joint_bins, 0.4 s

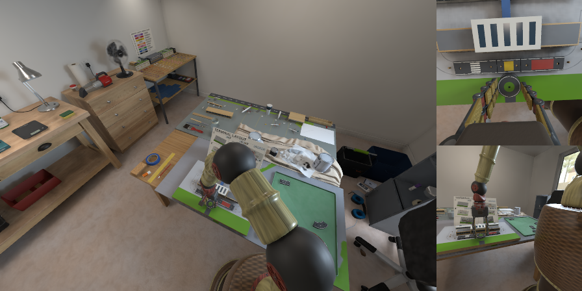R joints -36 26 45 89 -1 21 56, 448 300 75, 0 -1 -100, -34 -94 0, 56. Torso joints 265. Base. Camera 57 207 1047, 67 8 -73, 12 -99 0

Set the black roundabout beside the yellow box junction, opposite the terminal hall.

128 130 128 127 128 127 129 89 128 128 128 128
